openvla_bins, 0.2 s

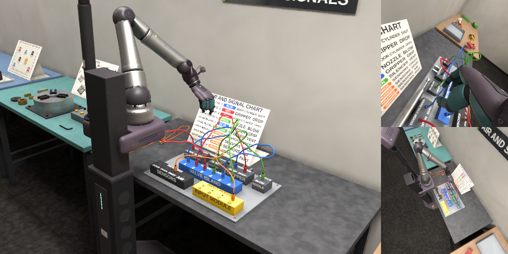R 79 -76 1797, 5 88 47, 77 27 -58, 13, tips 15 27 124, 15 67 126, 7 43 74, -10 40 66, -22 39 60. Base. Camera 1726, 2 -92 -40

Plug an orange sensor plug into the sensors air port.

113 121 142 114 122 137 34 128 128 128 128 128 128 128 128 128 128 128 128 128 128 128 128 128 128
